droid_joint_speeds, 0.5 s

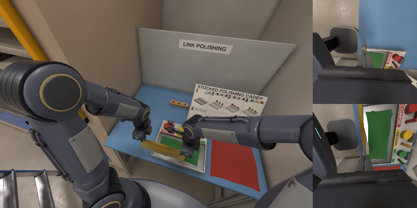R joints -33 32 4 118 -26 44 -32, 333 -22 179, 0 1 -100, 100 -1 0, 2. L joints -36 18 -32 128 -17 40 108, 334 195 181, 0 0 -100, 100 0 0, 3. Torso joints 591. Base. Camera 48 27 785, 65 22 -73, 32 -95 0

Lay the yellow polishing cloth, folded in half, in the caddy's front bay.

[0.19, -0.20, -0.07, 0.29, -0.09, -0.15, -0.16, 1.00, -0.27, 0.15, 0.11, 0.08, 0.07, -0.10, 0.38, 0.95, 0.000, 0.000, 0.000, 0.000]
